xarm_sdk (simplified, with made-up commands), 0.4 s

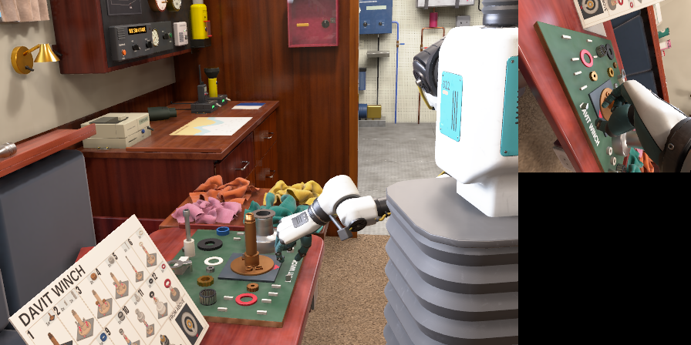R 310 -369 73, 10 -41 -91, 99 14 5, 14, tips 15 26 125, 15 68 125, 6 43 74, -10 40 66, -21 39 59. Base. Camera 450 895 677, -5 -96 -28, -100 7 -4
arm.set_servo_cartesian([310.3, -369.4, 73.2, 177.1, 25.0, 97.0])
arm.set_gripper_position(126)
arm.move_thumb(15.1, 26.2, 124.5)
arm.move_index(15.0, 67.7, 125.3)
arm.move_middle(6.2, 43.3, 73.8)
arm.move_ring(-9.6, 40.0, 65.9)
arm.move_little(-21.1, 39.0, 59.4)
base.move(0.0, 0.0, 0.0)

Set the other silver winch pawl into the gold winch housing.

arm.set_servo_cartesian([315.6, -356.9, 64.5, 177.6, 33.7, 110.3])
arm.move_thumb(15.4, 26.4, 124.7)
arm.move_index(14.9, 67.9, 125.1)
arm.move_middle(5.7, 44.0, 73.6)
arm.move_ring(-9.7, 40.4, 65.6)
arm.move_little(-20.9, 39.1, 58.6)
base.move(-0.1, 0.2, 0.0)
